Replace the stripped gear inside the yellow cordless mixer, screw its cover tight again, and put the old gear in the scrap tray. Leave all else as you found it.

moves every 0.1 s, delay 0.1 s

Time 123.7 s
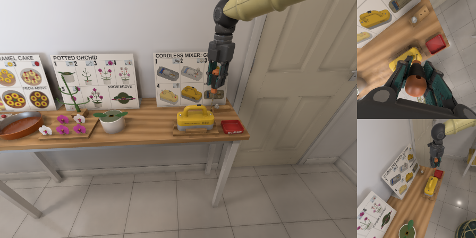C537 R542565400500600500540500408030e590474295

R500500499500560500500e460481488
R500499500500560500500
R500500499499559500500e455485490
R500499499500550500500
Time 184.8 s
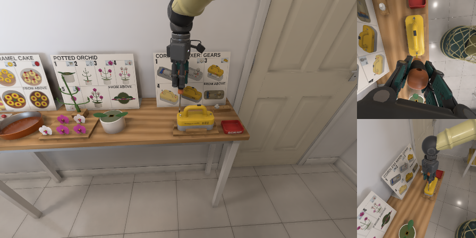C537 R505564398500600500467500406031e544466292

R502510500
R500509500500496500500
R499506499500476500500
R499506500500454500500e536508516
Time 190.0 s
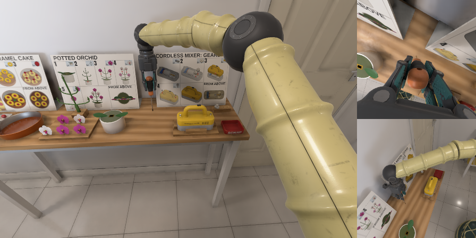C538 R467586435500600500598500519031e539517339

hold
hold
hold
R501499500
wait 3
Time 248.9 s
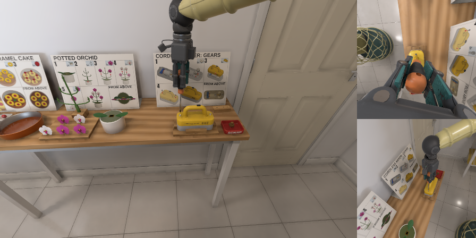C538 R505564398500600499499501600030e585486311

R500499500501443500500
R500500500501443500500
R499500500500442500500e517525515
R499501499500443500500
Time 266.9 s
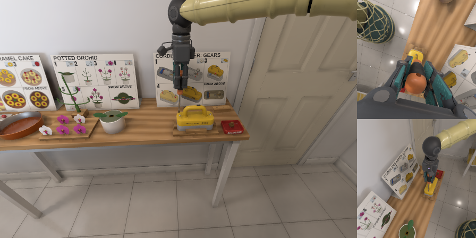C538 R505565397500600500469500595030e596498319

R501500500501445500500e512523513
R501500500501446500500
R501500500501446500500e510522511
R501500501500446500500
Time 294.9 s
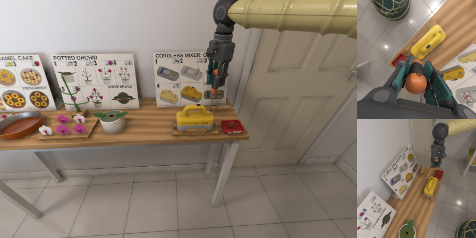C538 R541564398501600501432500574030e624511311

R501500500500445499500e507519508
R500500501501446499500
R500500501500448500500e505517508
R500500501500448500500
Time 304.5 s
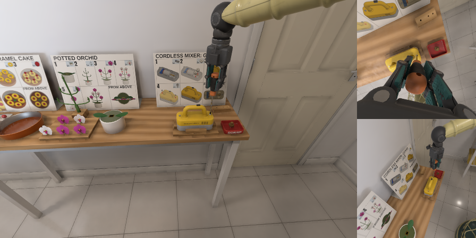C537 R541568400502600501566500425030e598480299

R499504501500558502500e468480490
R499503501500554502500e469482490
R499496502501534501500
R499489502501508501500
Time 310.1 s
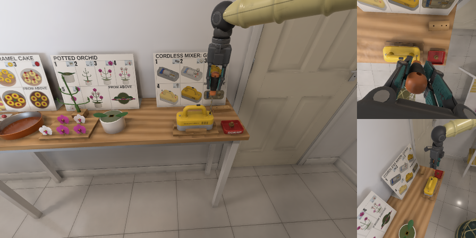C537 R540568400502600502586499449030e606487302

R499506501499558502500e474479490
R499506501500557502500e472479490
R499507500500557502500e471480490
R499507500500558502500e469481490
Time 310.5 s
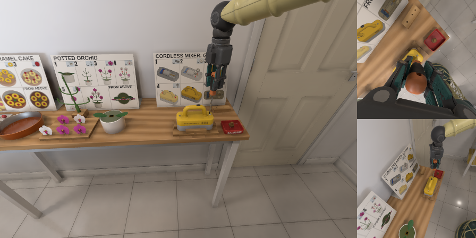C537 R541568400502600501529500404030e593477298

R499504501500551502500e470484491
R500497502500529501500e483490494
R500491502500503501500
R501491501500472500500
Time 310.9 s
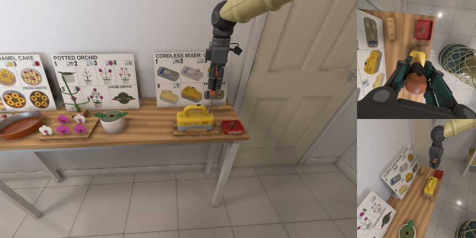C538 R541566400501600501485501401030e586473294

R499496499500450499500e531517510
R498500500500442499500e536523513
R499500500500440500500
R499499499500440500500e530524512
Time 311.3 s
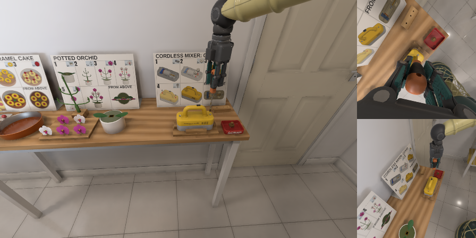C538 R540565400501600501562500422030e599481299

R498499499500441499500
R498500499500441499500e524525513
R499500499500443499500
R500500498500443499500e521524511
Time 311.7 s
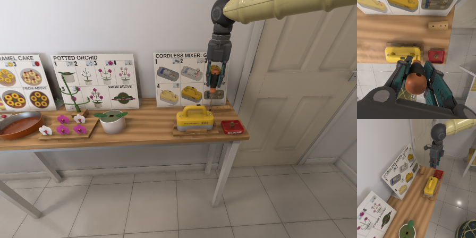C538 R540565400501600501600499497030e610491303

R499500498500443499500
R499501499500444499500e517523510
R499500498500445499500
R501500498500446499500e514521509
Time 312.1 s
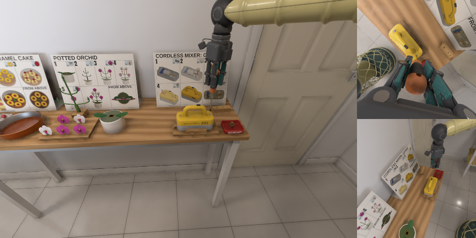C538 R540565399501600501569498573030e617500307

R501499498500445500500
R501500499500445499500e512521509
R501500499500446499500
R500500499500446499500e509519508
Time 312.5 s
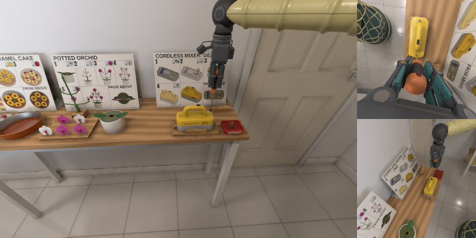C538 R540565399501600501494499600030e622509311

R501500499500446499500
R502501500500445499500e508519507
R502500500500446499500
R501500500500447499500e506518507
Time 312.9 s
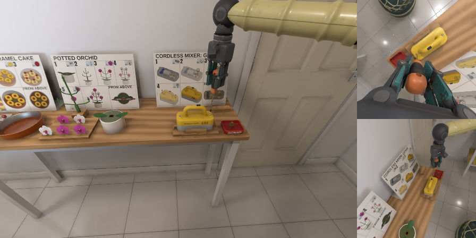C538 R541565399501600501424500564030e626516314

R500499500500448499500
R501500501500449499500e504516507
R501500501500462500500
R501500500500482500500
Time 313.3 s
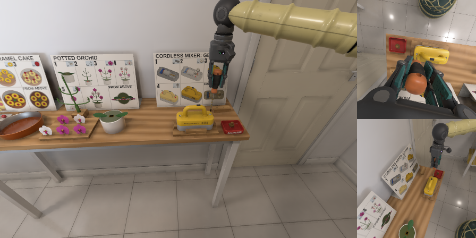C538 R541565399501600501400501500030e628523316

hold
hold
R499500500
R500504500
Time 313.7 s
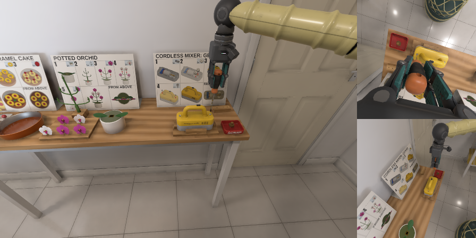C538 R541565399501600501400501496030e628523316

R501507500
R501509500
R500509499500503500500
R498506499500521500500e500499499
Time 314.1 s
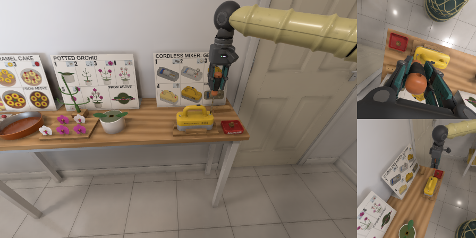C537 R542568399501600502400501502030e628524316

R497506499499541501500e498493497
R497506500499551501500e496488496
R497506500499552501500e496487495
R496506500500553502500e496487494
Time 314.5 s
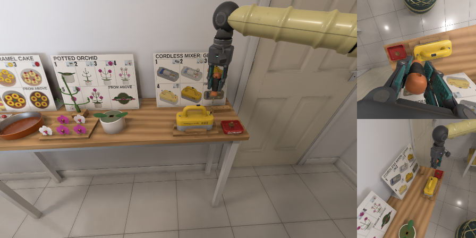C537 R541568399502600501421501561030e626519315

R496506501500554502500e496487494
R496506501501554502500e495486494
R496506502501555502500e495486494
R497506503501556502500e494484493
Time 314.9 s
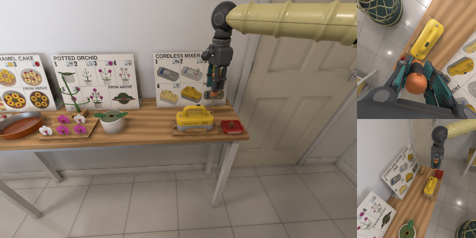C537 R540568399502600500499500600030e623511313

R498506504501555502500e493483493
R499506503501555501500e492483492
R499506503501555501500e491482491
R500506503501555501500e490481491
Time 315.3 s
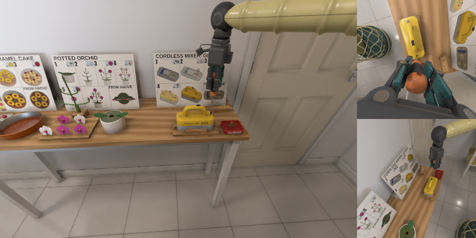C537 R540568400501600500565500576030e619503310

R501506503501556500500e488480491
R501506502501557500500e486479491
R500506502500557500500e483479490
R500506501500558500500e481478490
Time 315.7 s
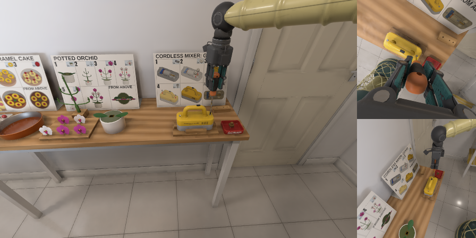C537 R540568400500600501600500504030e613494306

R500506501500558500500e479477490
R500506500500558501500e478477490
R500506500499558501500e475478490
R499506500499557501500e473479490
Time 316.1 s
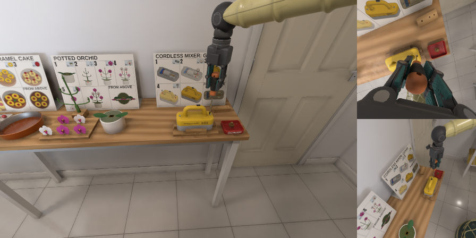C537 R541568400501600501560500420030e603484301

R498506500499558501500e471479490
R499506500500558502500e469479490
R499506501500558502500e468480490
R500504501500551502500e470484491
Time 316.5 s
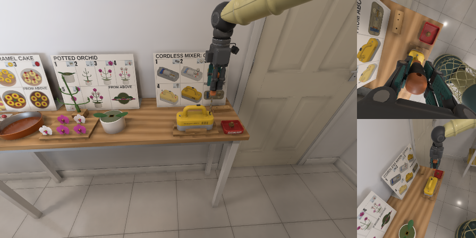C537 R541568400501600501490501401030e589475296

R501496501500529501500e483490493
R501490501500503500500e500497496
R501490501500472500500e519508504
R500496501500450499500e531517510
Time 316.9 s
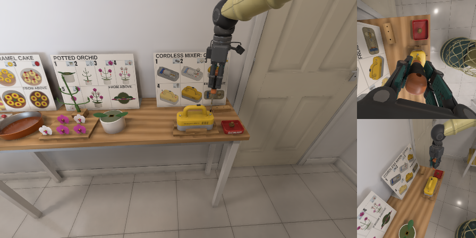C537 R541565400501600501483501401030e589474295

R499501501500442499500e534522513
R499501501500441500500
R498499500500441500500e529524513
R498499500500443499500
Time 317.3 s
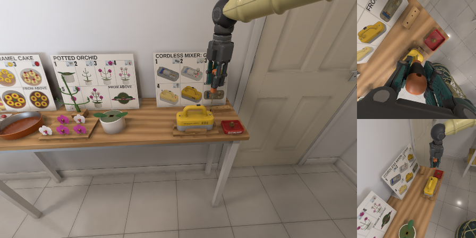C537 R541565401501600501565500424030e602483300

R498501500500443499500e523524513
R498500499500443499500
R499500499500443499500e521524512
R498499498500443499500
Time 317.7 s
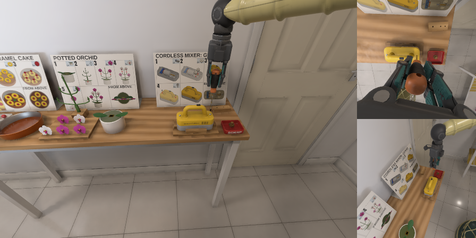C537 R540565400501600501600499499030e611493305

R499501498500444499500e517523510
R499500498500445500500
R499500498500445500500e514521510
R499500498500446499500
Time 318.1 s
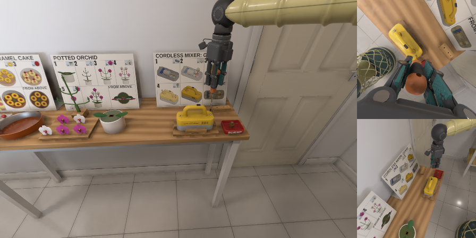C538 R540565400500600501568499573030e618502308

R500501498500446499500e511520509
R500500498500446499500
R501500499500446499500e510520508
R501499498500445499500
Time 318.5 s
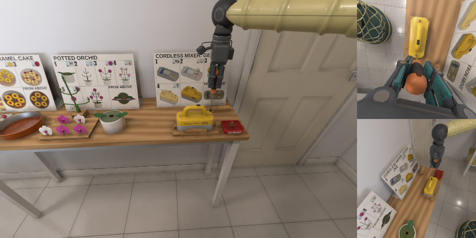C537 R540565399501600501494499600030e623510312

R501500499500445499500e509520507
R502499499500446499500
R502500499500448500500e507518506
R501500499500448500500
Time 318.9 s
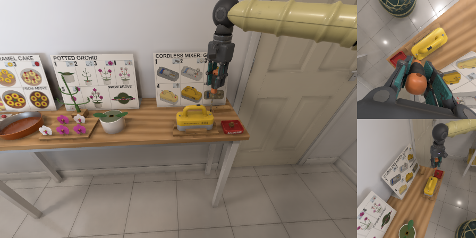C538 R541565398500600501418500557030e626518314

R501500500500448499500e505517506
R502500500500460499500
R501500500500480500500
hold
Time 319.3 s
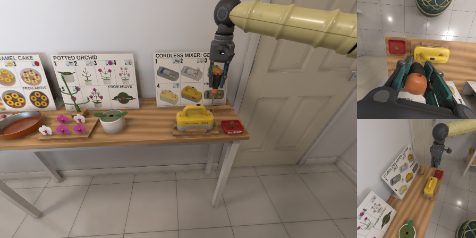C538 R541565398501600501401500514030e628523316

R499499500
hold
hold
R500503500
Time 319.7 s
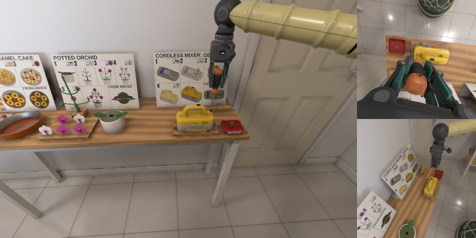C538 R541565399501600501401500514030e628523316

R500507501
R500510501
R499510500500503500500
R498506499500521500500e500499500
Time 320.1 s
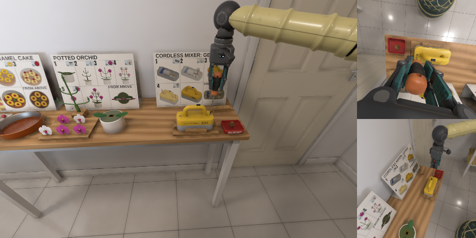C537 R541568399501600501401500516030e628523316

R498506499500541500500e498493498
R498506500499550501500e496488496
R497506501499552501500e495487495
R497506501500553501500e495486495
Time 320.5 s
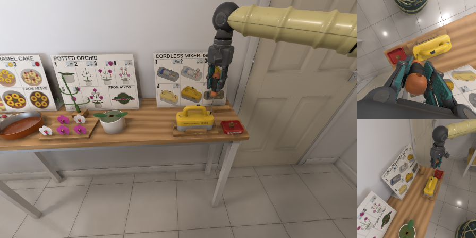C537 R541568399502600501432500574030e626518315

R497506501500554502500e495485494
R497506502501554502500e495485493
R497506502501555502500e493485494
R497506503501555501500e493484494
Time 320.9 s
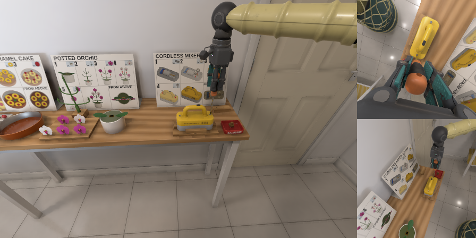C537 R540568399501600500506500600030e623511313

R498506503501555501500e493484493
R499506503501555501500e492483492
R500506503501555501500e491482491
R501506503501555501500e490481491
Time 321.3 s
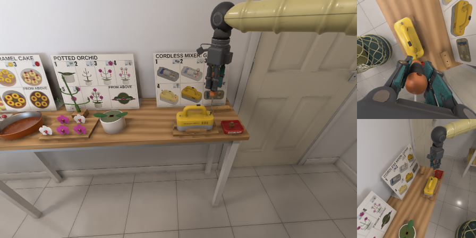C537 R540568400501600500577499564030e618503310

R501506502501556501500e488480491
R500506501500557501500e486479490
R500506501500558500500e483478490
R500506501500558500500e482478491
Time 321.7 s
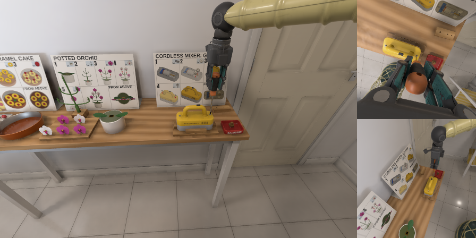C537 R541568400501600501597499475030e612494305

R499506501500558501500e480478490
R499506500500558501500e478478489
R499506500500557501500e476478489
R499506500500557502500e474478489
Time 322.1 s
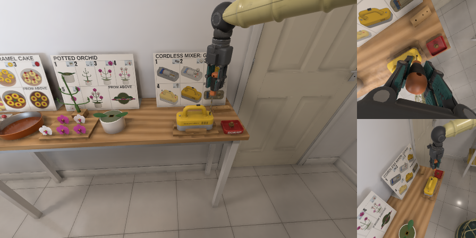C537 R541568400502600501546500411030e602484301

R499506501500558502500e472479489
R499506501500558502500e469480490
R499506501501558501500e467480490
R499504501501551501500
